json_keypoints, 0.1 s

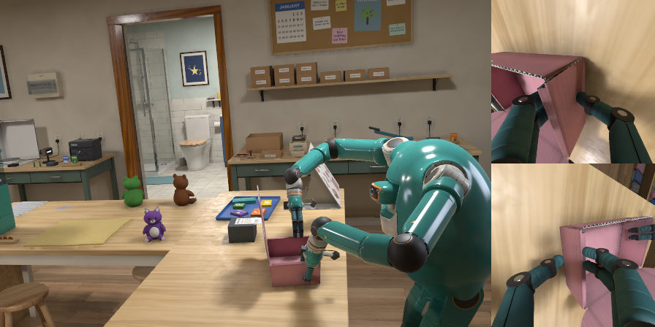R 446 -125 78, 0 52 -85, -2 85 52, 27, tips 0 -22 145, 12 22 147, -12 22 147. L 442 136 39, 24 -49 -84, 10 87 -48, 10, tips 0 12 143, 12 -15 145, -12 -14 146. Base. Camera 524 1587 732, 6 -98 -21, -100 -4 -8
{"right": {"points": [445.9, -187.8, 180.4, 446.1, -145.5, 65.7, 445.0, -105.4, 90.0], "thumb": [0.0, -22.2, 145.4], "index": [11.5, 21.8, 146.6], "middle": [-11.5, 21.8, 146.5]}, "left": {"points": [414.1, 194.9, 140.3, 443.8, 149.3, 32.3, 440.8, 123.2, 46.7], "thumb": [0.0, 12.2, 142.7], "index": [11.5, -15.5, 145.2], "middle": [-11.5, -14.1, 145.7]}, "base": [0.0, 0.0, 0.000]}

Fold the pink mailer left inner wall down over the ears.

{"right": {"points": [445.2, -187.7, 169.8, 444.1, -141.7, 57.8, 443.5, -114.1, 73.7], "thumb": [0.0, -22.0, 144.9], "index": [11.5, 12.7, 145.3], "middle": [-11.5, 15.6, 145.8]}, "left": {"points": [412.9, 175.1, 147.9, 444.2, 142.4, 36.3, 442.9, 123.1, 43.4], "thumb": [0.0, -3.8, 136.7], "index": [11.5, 4.5, 135.3], "middle": [-11.5, 5.9, 133.7]}, "base": [-0.1, -0.3, 0.000]}
